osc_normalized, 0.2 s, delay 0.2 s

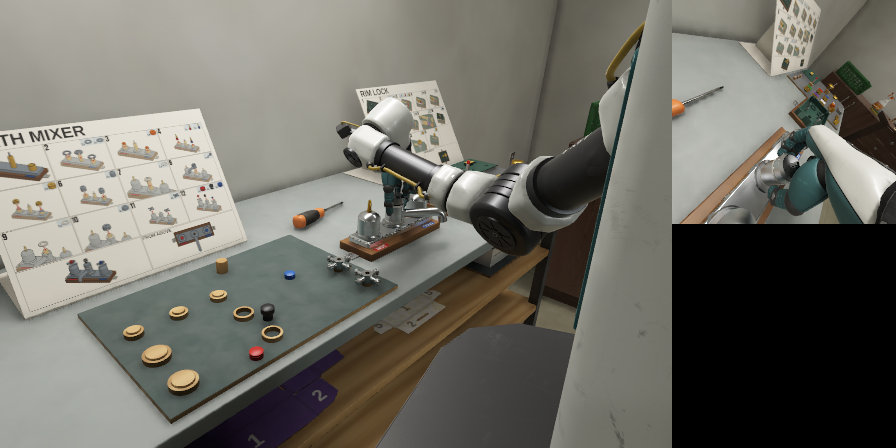R 463 -646 79, 0 0 -100, 7 -100 0, 42, tips 15 18 124, 24 75 125, 6 75 125, -9 40 62, -21 40 56. Base. Camera 79 219 434, 48 -78 -39, -85 -53 2

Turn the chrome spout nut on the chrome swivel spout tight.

[-0.001, 0.004, 0.051, -0.002, -0.011, 0.042, 0.14, 0.000, 0.000, 0.000, 0.000, 0.000, 0.000, 0.000, 0.000, 0.000, -0.006, 0.000, 0.011, -0.001, -0.007, 0.009, 0.000, 0.000, 0.000]
